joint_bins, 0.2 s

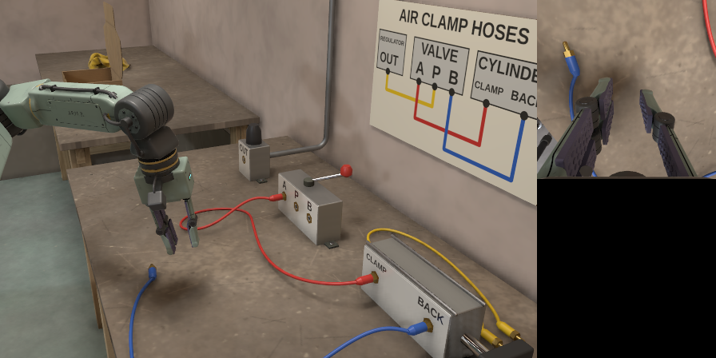R joints -82 104 68 135 -105 -91 -121, 575 69 104, 19 4 -98, 89 -43 15, 29. Torso joints 561. Base. Camera 371 -741 579, 38 83 -40, 91 -42 0

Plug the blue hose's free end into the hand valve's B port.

104 131 131 131 119 126 124 61 128 128 128 128
